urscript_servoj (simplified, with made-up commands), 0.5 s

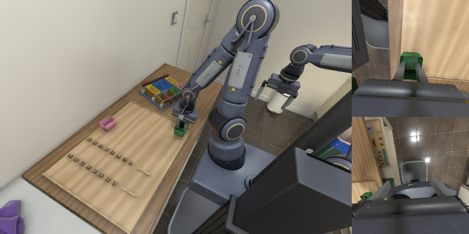R joints -43 25 12 99 -17 74 62, 305 52 283, 0 0 -100, 0 -100 0, 110. L joints -48 15 -128 147 20 24 84, 106 378 95, 0 0 -100, 0 100 0, 28. Torso joints 574. Base. Camera -434 251 695, 68 21 -70, 43 -89 15
right: servoj([-0.7510, 0.4406, 0.2145, 1.7340, -0.3020, 1.2847, 1.0900])
right: rq_move(0)
left: servoj([-0.8377, 0.2644, -2.2338, 2.5636, 0.3492, 0.4154, 1.4696])
left: rq_move(190)
set_torso([0.574])
set_base([0.000, 0.000, 0.0000])

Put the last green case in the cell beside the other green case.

right: servoj([-0.7509, 0.4419, 0.2142, 1.7365, -0.3026, 1.2808, 1.0909])
left: servoj([-0.9132, 0.3975, -2.3162, 2.5001, 0.4045, 0.6002, 1.2645])
left: rq_move(186)
set_torso([0.575])
set_base([0.000, 0.000, 0.0001])
